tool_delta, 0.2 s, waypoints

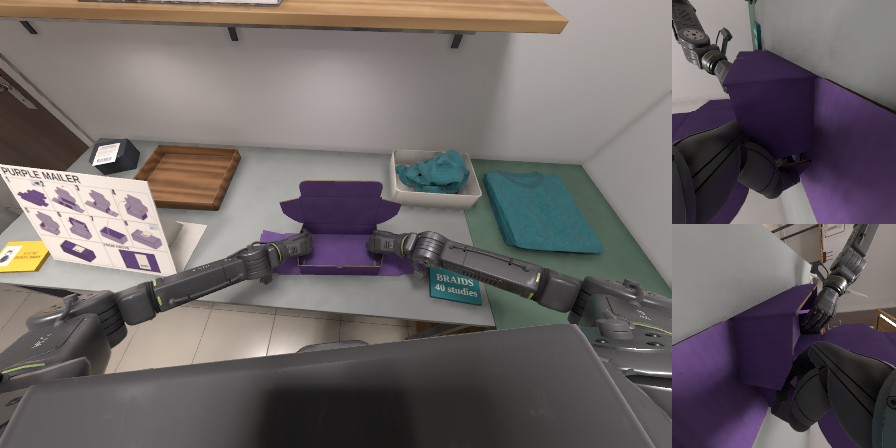R 127 628 331, 0 80 61, -100 0 1, 0, tips 14 31 90, 16 43 91, 5 38 52, -9 36 47, -18 35 43. L -104 640 347, 2 65 76, -100 5 -2, 0, tips 13 -25 104, 18 -34 103, 4 -39 105, -10 -42 102, -23 -43 92. Base. Head -6 57. Camera 663, 0 84 54, 100 0 0

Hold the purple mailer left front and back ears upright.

R501500502500500500501t500499500i500501500m500500500r500500500l500500500 L501496503500499499500t503478491i498506497m500508495r500503498l501503499 B500500500
